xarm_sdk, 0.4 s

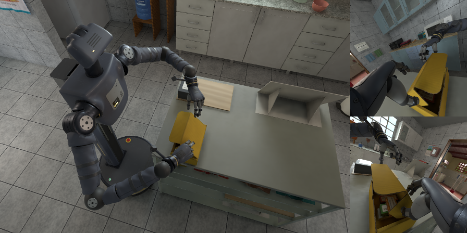R 512 -91 1017, 6 56 -83, 60 64 47, 41, tips 15 19 124, 24 75 125, 6 75 125, -10 40 66, -21 39 59. L 499 111 1070, 6 -45 -89, -64 66 -39, 76, tips 15 -2 124, 24 -92 125, 6 -92 125, -10 -41 66, -21 -39 60. Base. Camera 586 -564 2002, -15 54 -83, 96 28 1
right.set_servo_cartesian([512.2, -91.1, 1016.7, 150.2, -17.3, 146.7])
right.set_gripper_position(367)
right.move_thumb(14.7, 18.6, 124.3)
right.move_index(23.9, 75.0, 125.2)
right.move_middle(6.5, 74.9, 125.0)
right.move_ring(-9.9, 40.3, 65.8)
right.move_little(-21.3, 39.3, 59.4)
left.set_servo_cartesian([499.4, 110.6, 1070.4, -156.5, -14.4, -142.2])
left.set_gripper_position(671)
left.move_thumb(15.0, -1.6, 124.5)
left.move_index(23.9, -92.4, 125.1)
left.move_middle(6.0, -92.3, 125.2)
left.move_ring(-9.9, -40.6, 65.6)
left.move_little(-21.1, -39.4, 59.6)
base.move(0.0, 0.0, 0.0)

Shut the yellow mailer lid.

right.set_servo_cartesian([511.9, -90.5, 1016.0, 150.2, -17.2, 146.8])
right.set_gripper_position(342)
right.move_thumb(16.0, 20.8, 124.4)
right.move_index(23.9, 73.9, 126.1)
right.move_middle(6.5, 75.1, 125.0)
right.move_ring(-9.9, 40.4, 66.3)
right.move_little(-20.8, 39.4, 59.5)
left.set_servo_cartesian([483.4, 53.4, 1092.6, -166.1, -6.4, -127.4])
left.set_gripper_position(673)
left.move_thumb(14.8, -1.6, 124.4)
left.move_index(23.6, -92.8, 125.3)
left.move_middle(6.0, -92.5, 125.2)
left.move_ring(-10.0, -41.0, 65.4)
left.move_little(-20.8, -39.4, 59.7)
